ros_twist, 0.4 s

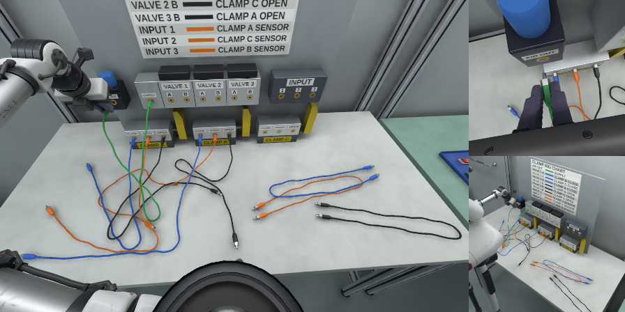R 800 339 227, 49 0 -87, 0 -100 1, 13. Base. Head -4 48. Camera 249 -5 598, 67 -5 -74, -7 -100 0

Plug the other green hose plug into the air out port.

twist: {linear: {x: 0.005, y: 0.001, z: -0.001}, angular: {x: 0.00, y: 0.00, z: 0.00}}
gripper: {position: 0.001}
cmd_vel: {linear: {x: 0.000, y: 0.000}, angular: {z: 0.000}}
head: {pan: 0.00, tilt: 0.00}
